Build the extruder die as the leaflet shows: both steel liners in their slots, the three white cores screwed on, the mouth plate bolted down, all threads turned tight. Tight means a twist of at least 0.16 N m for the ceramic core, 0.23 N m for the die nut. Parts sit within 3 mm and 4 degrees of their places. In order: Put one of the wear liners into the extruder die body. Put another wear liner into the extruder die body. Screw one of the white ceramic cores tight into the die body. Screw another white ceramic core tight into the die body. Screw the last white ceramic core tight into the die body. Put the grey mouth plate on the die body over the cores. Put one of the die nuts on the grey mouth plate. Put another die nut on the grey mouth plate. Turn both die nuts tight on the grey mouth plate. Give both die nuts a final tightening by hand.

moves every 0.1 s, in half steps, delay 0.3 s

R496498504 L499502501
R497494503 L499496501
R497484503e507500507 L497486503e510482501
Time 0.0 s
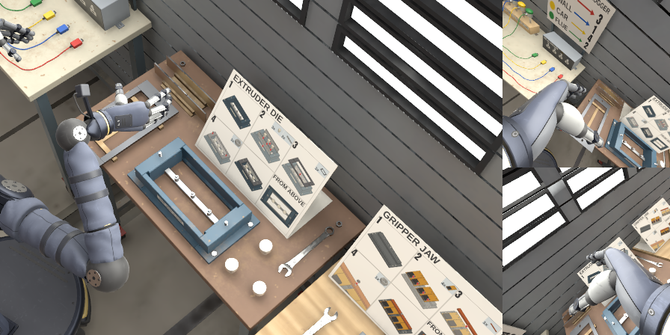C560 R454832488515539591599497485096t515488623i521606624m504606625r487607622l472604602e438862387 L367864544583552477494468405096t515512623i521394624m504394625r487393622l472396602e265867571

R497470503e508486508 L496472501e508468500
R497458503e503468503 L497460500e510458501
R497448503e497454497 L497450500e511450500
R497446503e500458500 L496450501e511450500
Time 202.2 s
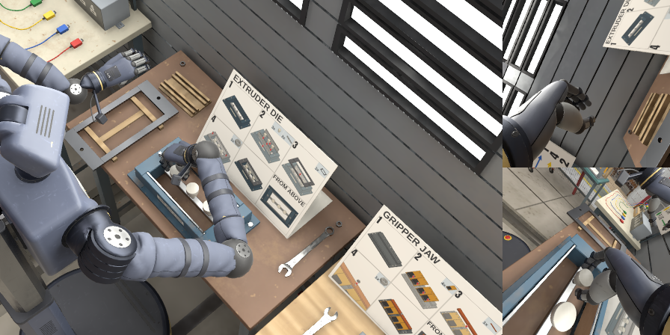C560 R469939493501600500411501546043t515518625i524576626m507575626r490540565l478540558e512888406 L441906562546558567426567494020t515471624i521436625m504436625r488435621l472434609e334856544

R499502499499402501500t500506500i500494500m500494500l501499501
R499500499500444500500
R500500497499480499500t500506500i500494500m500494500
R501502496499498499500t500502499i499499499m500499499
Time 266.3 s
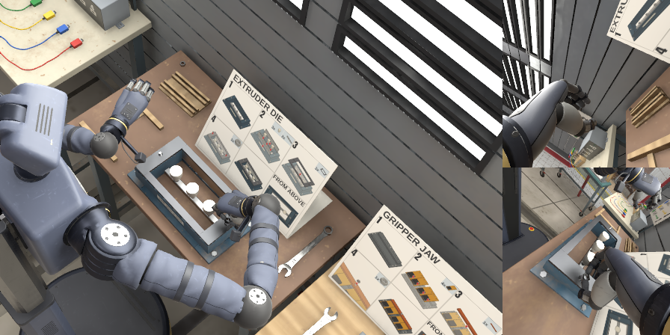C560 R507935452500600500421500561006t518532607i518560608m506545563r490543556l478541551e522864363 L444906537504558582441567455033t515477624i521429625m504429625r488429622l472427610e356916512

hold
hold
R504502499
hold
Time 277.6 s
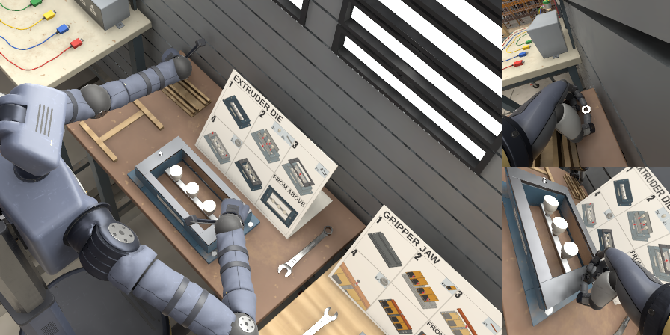C560 R507938452500600499513501599015t517526607i517568608m506544574r490540566l479539559e515868349 L468958606531590531570500429006t518470606i518440608m506457574r490460565l479461559e414894520

Lm500500497r500500497
Lm500500497r500500497l500500498
hold
Lm500500497r500499497l500499498
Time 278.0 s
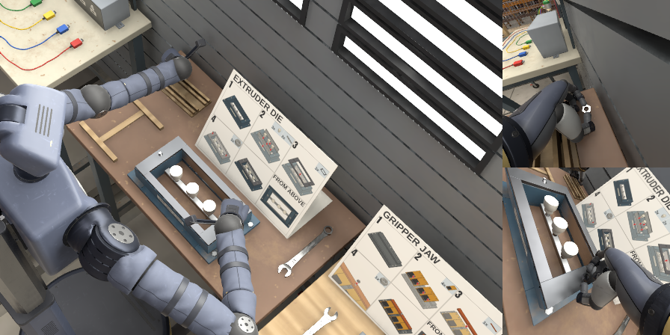C560 R507938452500600499513501599015t517526607i517568608m506544574r490540566l479539559e515868349 L468958606531590531570500429005t518468606i518440607m506457569r491460561l480461555e414894520

hold
hold
L500488494m500499498r499499499l500499499
L499468487500502500500
L497460469500512500500
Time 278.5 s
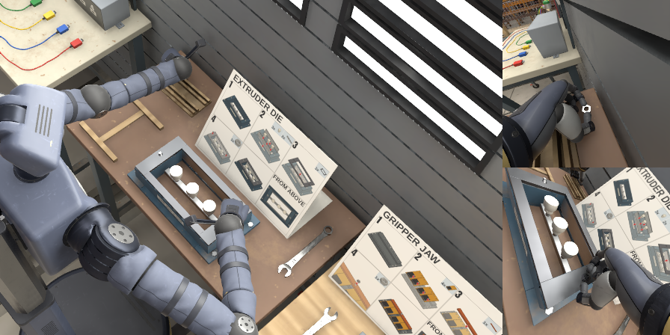C560 R507938452500600499513501599015t517526607i517568608m506544574r490540566l479539559e515868349 L468958606531590531570500429005t518468606i518440607m506457565r491459557l479460552e414894520

L493466442497522503500m500499499r500499499l500499499
L489474424499532504500e415564477
L490478411499540507500e407556480
L492482407497544508500e411546482
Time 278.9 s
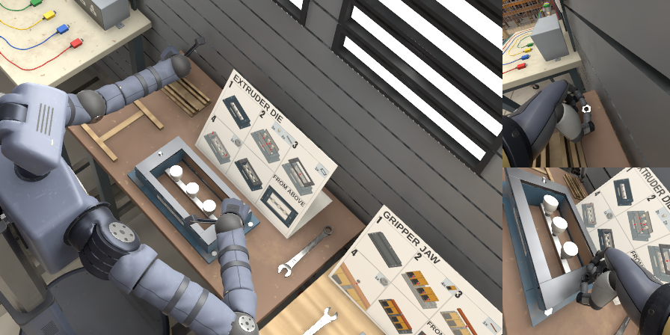C560 R507939453500600499513501599015t517526607i517568608m506544574r490540566l479539559e515868349 L468953603532590529567500426005t518468606i518440608m506456563r490459557l479459552e408901517

L493484405497542506500e419536482
L493486405497540506500
L490484405497540506500
L492484404497542506500
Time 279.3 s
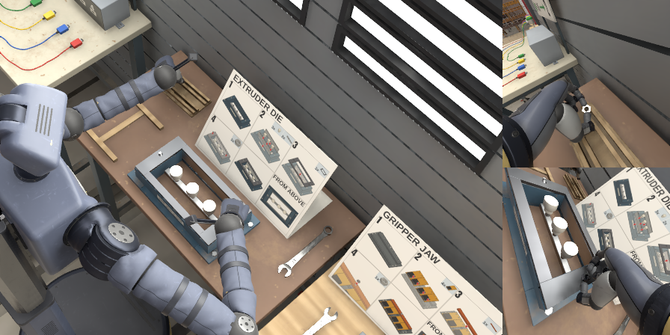C560 R507939452500600499513501599015t517526607i517568608m506544574r490540566l479539559e515868349 L465947585535592519545501411006t518468606i518440608m506455563r490458556l478458551e392913511

L493484405497540506500
L493484405496540501500
L492486407496540499500e426504497
L490486405497540494500e424500500
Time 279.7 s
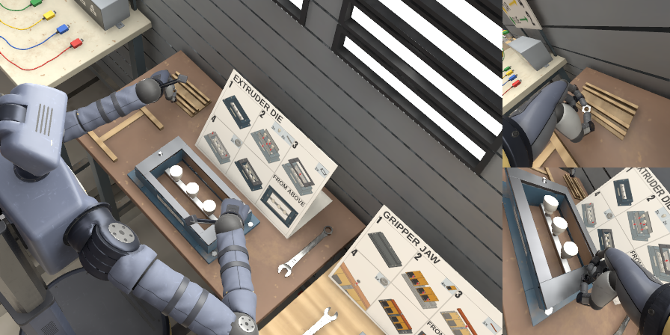C560 R507939452500600499513501599015t517526607i517568608m506544574r490540566l479539559e515868349 L463943564535593507517501401006t518468606i518440608m506455563r490458556l478458551e379919506

L492484404497540494500
L492484404497542494500
L492486407497542494500
L493488405496546493500
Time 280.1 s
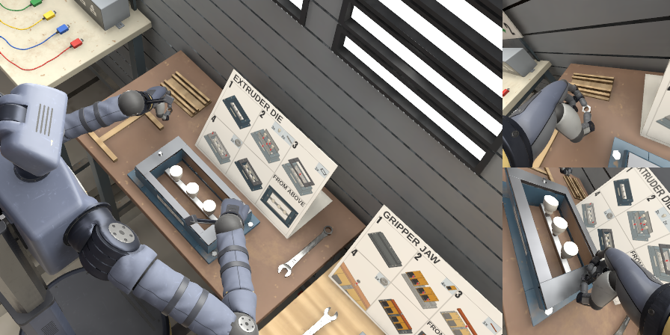C560 R507939452500600499513501599015t517526607i517568608m506544574r490540566l479539559e515868349 L461939544536593495488500401006t518468606i518440608m506455563r490458556l478458551e367921504

L493488408496548493500
L492492421497538494500
L494500435499526496500
L500514455499514499500e463488503
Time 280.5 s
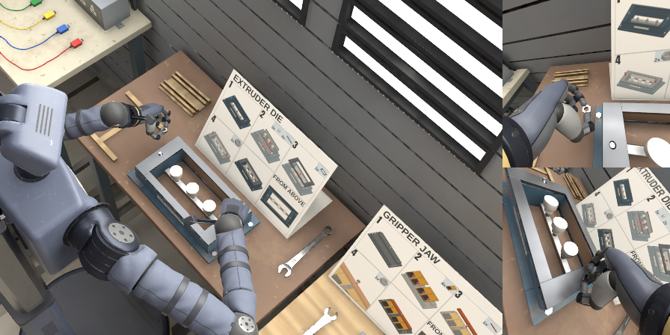C560 R507939452500600499513501599015t517526607i517568608m506544574r490540566l479539559e515868349 L458936523537591482457499410006t518468606i518440608m506455563r490458556l478458551e356920502

L501524473e466490500
L500522489
L500510494
hold
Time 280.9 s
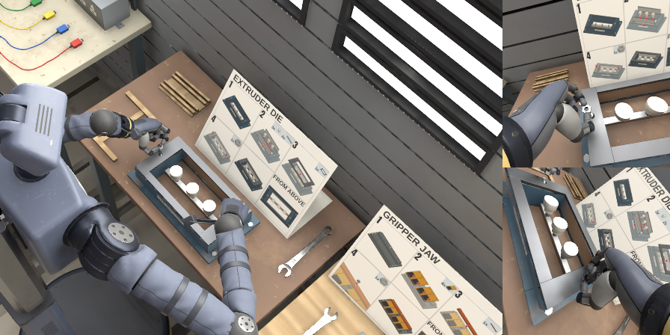C560 R507938452500600499513501599015t517526607i517568608m506544574r490540566l479539559e515868349 L457936508535590473438500421006t518468606i518440608m506455563r490458556l478458551e350919501

L503502497
hold
hold
hold
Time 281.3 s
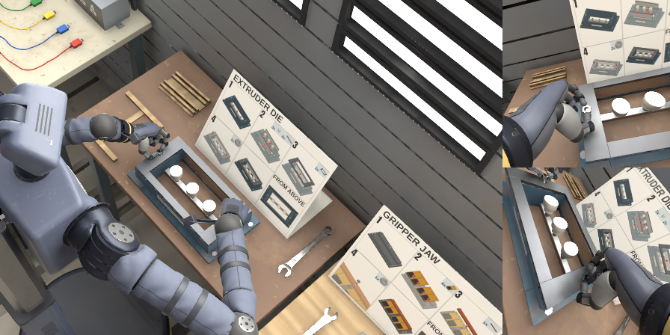C560 R507939452500600499513501599015t517526607i517568608m506544574r490540566l479539559e515868349 L456937507535590473439500421006t518468606i518440608m506455563r490458556l478458551e349919501

L503504497
hold
L503502497
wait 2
L503506497
L503510497
L504508499
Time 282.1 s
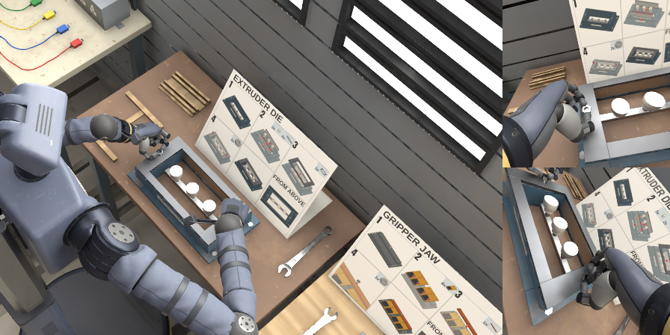C560 R507939452500600499513501599015t517526607i517568608m506544574r490540566l479539559e515868349 L457938507535590473439500421006t518468606i518440608m506455563r490458556l478458551e350919501

hold
L506504497
hold
L504504496
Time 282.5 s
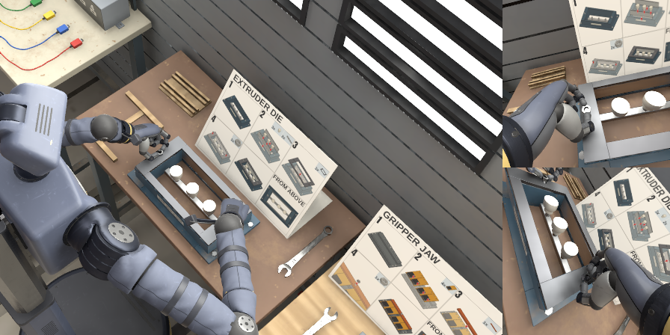C560 R507938452500600499513501599015t517526607i517568608m506544574r490540566l479539559e515868349 L457938507535590473439500421005t518468606i518440608m506455563r490458556l478458551e350919500

L503504494
L501504496
L500504497500500500500
L499504499
L500504500
L503504500
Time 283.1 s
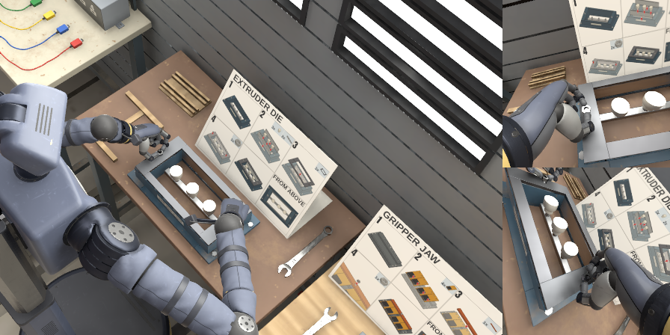C560 R507939452500600499513501599015t517526607i517568608m506544574r490540566l479539559e515868349 L457938507535590473439500421005t517468606i518440608m506455563r490458556l478458551e349919500

L504504501
L504506499500504500500
L504508499500514500500
L506508497500544500500
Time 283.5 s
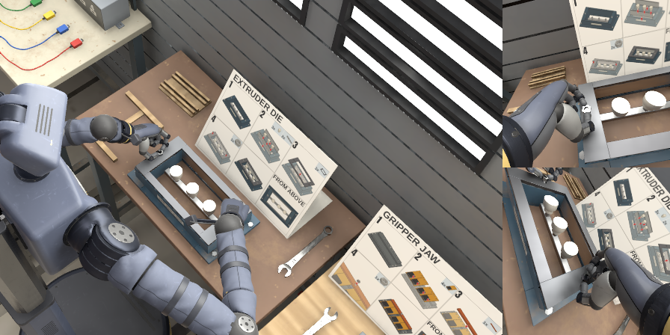C560 R507938452500600499513501599015t517526607i517568608m506544574r490540566l479539559e515868349 L457938507535590473439500421005t518468606i518440608m506455563r490458556l478458551e349919500

L507506499501574501500
L507506499499586501500
L506504500499588501500
L506502500500590500500e528438579
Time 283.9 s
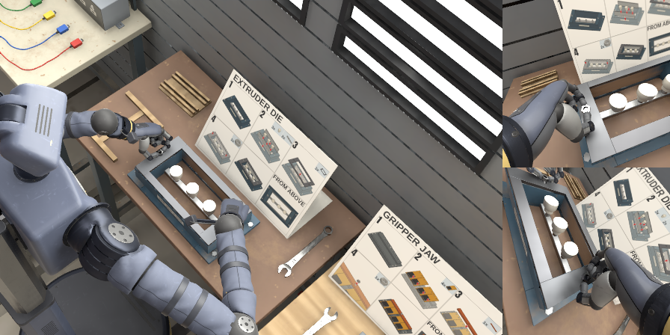C560 R507938452500600499513501599015t517526607i517568608m506544574r490540566l479539559e515868349 L457939507528590466422500437005t518467606i518440607m506455563r490458556l478458551e348916507

L507502499499584499500
L507500499497552497500
L504500499499520499500
hold
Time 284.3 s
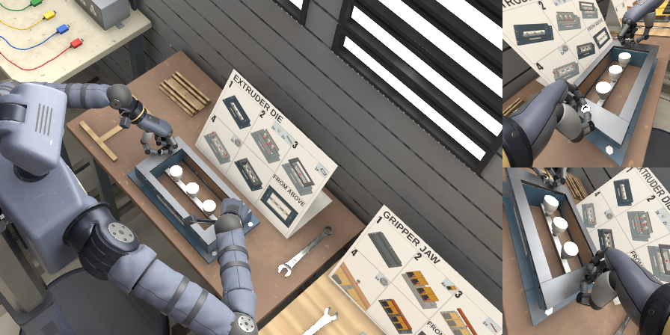C560 R507939452500600499513501599015t517526607i517568608m506544574r490540566l479539559e515868349 L457939507500590457400499498005t518468606i518440607m506455563r490458556l478458551e354902528

hold
R503502497501502501500i500499500 L503500497500502500500t499498499i500504499r500499500
R503502497501500501500t500503499i501497499m500500499r500500499 L503500497500504500500t500499500i500501500
R500502497500476500500t500501500i500499500m500500501r500500501 Lt500501500i500499500r500501500
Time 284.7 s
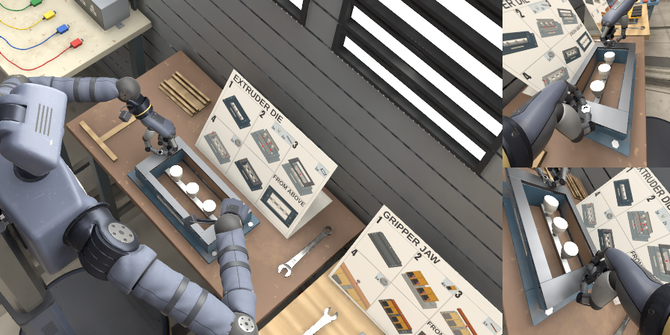C560 R507938452500600499513501599015t517526607i517568608m506544574r490540566l479539559e515868349 L457939507494590457401500514005t518468606i518440608m506455563r490458556l478458551e359900531

R501504499500448500500t500503499i500498499m500500499r500501500e520486528 Lt500502500i500498500r500501500
R503502500500436500500t499500500i499500500m500500501r500500501 L503502497504492501500t500504501i500497500
R503502500500434500500t499500500 L501502499514466503500t500505500i500496499
R501502499501432501500t500499500 L497502497524442501500t499507499i499493499m500501505r500500503l500500503
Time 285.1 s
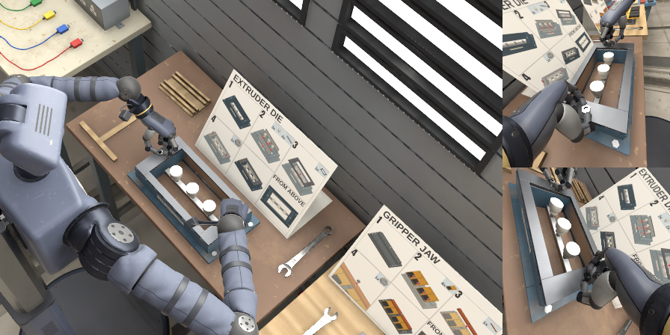C560 R507938452500600500495500600012t517528606i517566608m506544574r490540566l479539559e516866350 L457939507494590457401500515007t518469607i518439608m506455563r490458556l478458551e359900531

R501502499501430501500 L496500493528432503500t499504499i499495500m500502507r500501503l500501503
R501502499500430500500 L499500493530428507500t499501499m500501508r500501507l501502506e479540450
R503504500500430500500 L503502494530426510500t499498500i500501500m500500508r500501508l501502507
R503506500499424501500 L504502496530420518500m500500505e542552443
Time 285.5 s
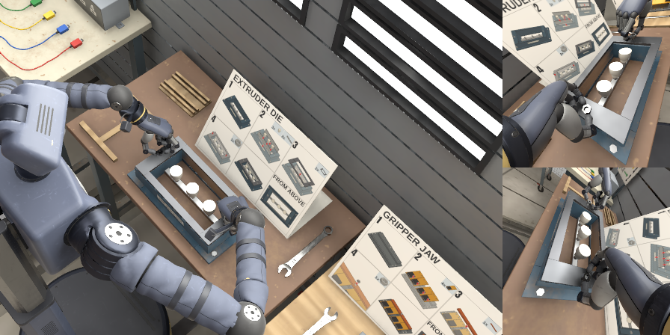C560 R507938453500600500448500585012t517528606i517566608m506544574r490540566l479539559e519866356 L456939507505595471402499479017t518476606i517432607m506456567r490459558l478459553e354903528

R501506499499414501500 L501502496530410524500t500499500i500501500
R501504499500408500500 L501500496523428520500t501492500i501505500
R501504499500406500500 L501500496510464510500t501489500
R499504499499406499500 L500502497504492504500i501505500
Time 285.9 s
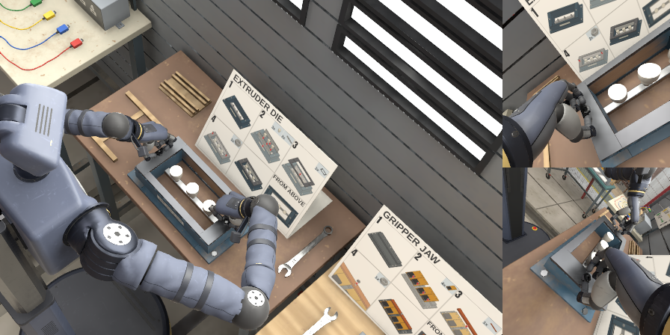C560 R506938453500600500413500550012t517528606i517566608m506544574r490540566l479539559e521869365 L456939508506600492426499433015t517474606i517433608m506457574r490460566l479461559e360913517

R497502500499408499500t500501500i500499500e507498598 L500504500501502501500t500499500i500505500
R500502500499434499500t500505500i500495500 L501504501501504501500t499506499i500505500
R503504500499468499500 Lt499503499i500502499r500500499
Ri500495500 Lt500497498i501503498m500500497r500500497l500500498
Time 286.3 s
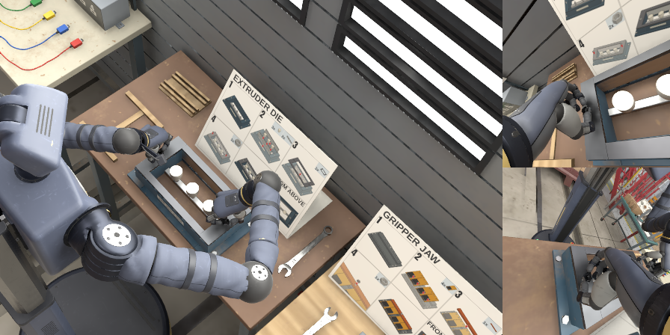C560 R506939452500600501402500482012t517528606i517566608m506544574r490540566l479539559e523872381 L456938507501600500444501417005t518467607i518438608m506457574r490460566l479461560e372918509

R501504496500504500500t500498500i501495500 L503502494499502501500t501493497i501505496
R501504496500536500500t500500499i500498499m500500499r500500499 L501502496499532501500m500500497r500500497l501500497e455476540
R504504499500576500500t501503498i501496497m500500497r500500497l500501498 L504502499500574500500t501493497i501508497m500500497r500500497l501500497
R506504500500598500500t501508497i501495497l501500497 L504502499500598500500m500500497
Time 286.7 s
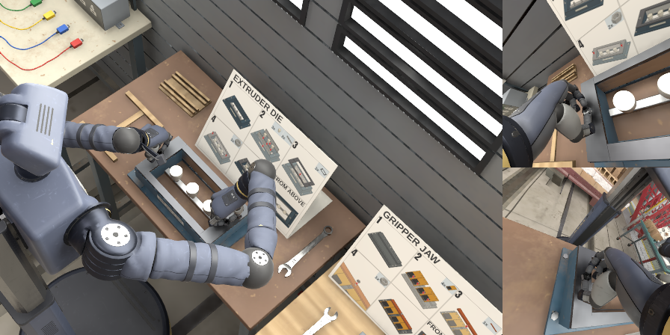C560 R506939453500600500408500461006t517531606i518561608m506544574r490540566l479539559e524871389 L456939508500600500443500418006t517470606i518441607m506457572r490460565l479461559e372918509

R506504500500604500500t501506497i501495497m500500497r500500497l501500497e493492425 L506502497500604500500m500500497r500500497l500500498
R506504497501606501500t501507497i501492497m500500497r500500497l501500498 L506504497499604499500m500500497r500500497l500500498
R504504496501606501500t501507497m500500497r500500497l500500498 L506504497497604500500
R504504496501598501500m500500497r500500497l500500498 L506502497497596500500m500500497r499499497l500499498
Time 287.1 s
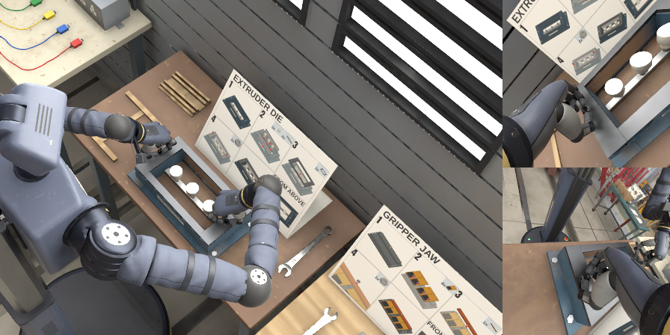C560 R506939453500600499401500516005t517532606i518561607m506544572r490540564l479539557e523872378 L456939508499600501408500460005t518468606i518440608m506457569r491460561l479461556e364911520

R504504496501588501500m500500497r500500497l500500498 L504502496499588499500e499432552
R506504494501582499500 L504502496499582499500e514428551
R503504494501578499500m500500497r500501497l500501498 L504502496500576500500m500499498r500499499l500499498e524440541
R503504494501574501500e484518479 L504502496500572500500
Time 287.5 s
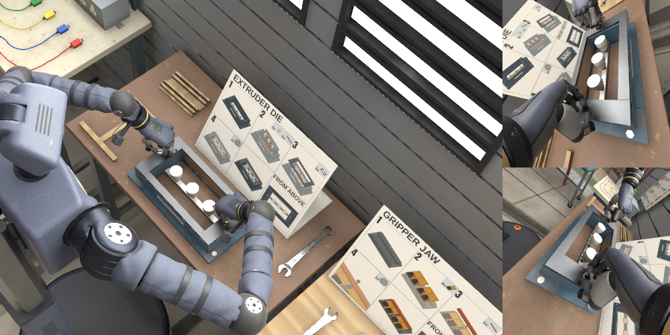C560 R507939453500600499445500583005t518532606i518560608m506544568r490540560l479539554e519867357 L457939508500600500409500541004t518468606i518441608m506457565r490459558l479460553e362893537

R501504496501572501500m500500497l500501498e476548482 L504502496499572501500
R500504494500578500500e469568489 L503502494499578501500t499494497m500499499r500499499l500499499
R501504496500582500500t500506497m500501498r499501499l500501499e463584500 L503502494500582500500
R501506496501590499500 L501502496500590500500
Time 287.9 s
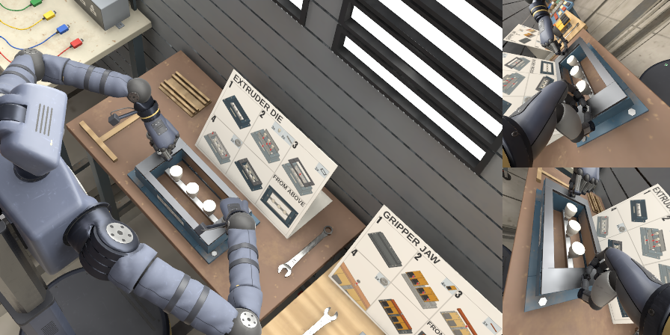C560 R507939452500600500491500600005t518533606i518561608m506544565r491541557l479540552e516867351 L457939508500600500439500579005t518468606i518441608m506456563r490458557l478459551e369886543

R500504494501600499500 L501502496501598501500
R501504496501606499500i502491495r500502499 L501504496501604501500
R501504496500606500500t500505498i502492496r500501500 L501504496501604501500t499495497r500499500
R501504496500578500500t500503499i501496498 L501502496501576501500t500498499i501504499
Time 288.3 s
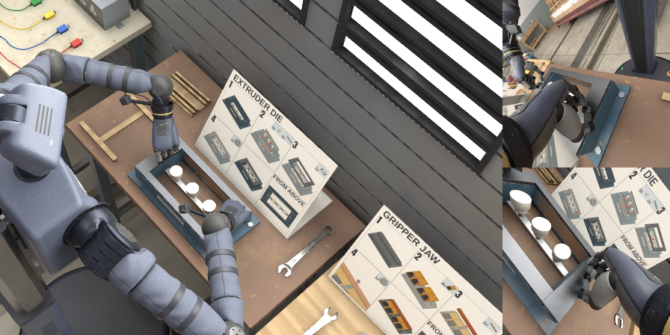C560 R507939452500600500560500580005t518533606i518561608m506545563r490541556l478541551e508884349 L457939507501600500508500600005t518468607i518441608m506455562r490458556l478458551e388884541

R501504496499536499500t500499500i499500500r500499500 L503502497501534501500t500501500i500499500r500501500
R503504497499480499500t500498500i499502500r500499500 L503502497501480501500t500502500i500498500r500501500e469498514
R504504499500428500500t500497500i499504500 L503504497501428501500t500504501i500497500
R504504499500402500500t500496500i500505500 L503504500501402501500t499504500i499496499
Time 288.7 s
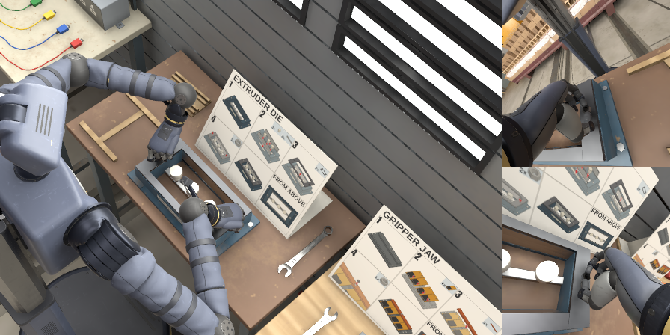C560 R507939451500600501593500538005t518532606i519561608m506545563r490542556l478541551e502897358 L457939507501600499557500582005t518468607i518440608m506455562r490457556l478458551e400883537

R503502500501394501500 L501502501500396500500t499504501i499497500
R501502501501402501500i500502500m500499502r500499502l500499501 L500502503500402500500t499502499i499497500m500500501e391504521
R501502501501412501500t499500500m500499506r500500504l500499503e533448507 L500502503500414500500t500500499m500501505r500501502l500501501
R503502500501420501500m500498507r500499504l500499503 L501502501500420500500t500499499m500501506r500501506l501502505
